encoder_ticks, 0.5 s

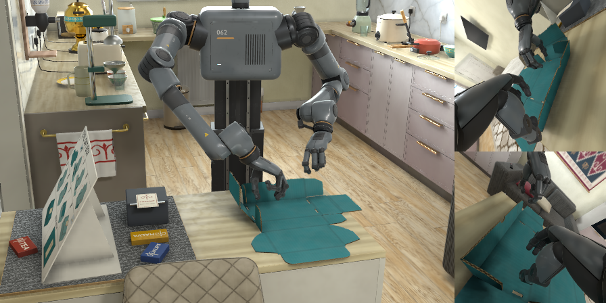R joints 74 30 -107 65 -36 33 94, 528 59 942, 5 0 -100, -13 99 -1, 44, tips 16 17 123, 26 77 124, 6 77 125, -13 40 67. L joints -31 36 -21 132 7 -40 7, 402 225 960, 24 4 -97, -88 43 -20, 28, tips 17 -16 108, 27 -77 109, 6 -44 75, -13 -40 67. Torso joints 825. Base. Camera 2188 -129 1686, -94 4 -34, 4 100 0
2893,2386,834,2790,1642,2426,3122,44,16,17,123,26,77,124,6,77,125,-13,40,67,1692,2463,1813,3553,2125,1588,2125,28,17,-16,108,27,-77,109,6,-44,75,-13,-40,67,825,0,0,2048

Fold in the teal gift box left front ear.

2841,2344,839,2719,1652,2426,3074,44,16,16,123,26,77,124,6,77,124,-13,40,67,1689,2446,1808,3548,2105,1586,2131,28,17,-15,107,26,-77,109,6,-44,75,-13,-40,66,825,0,0,2048
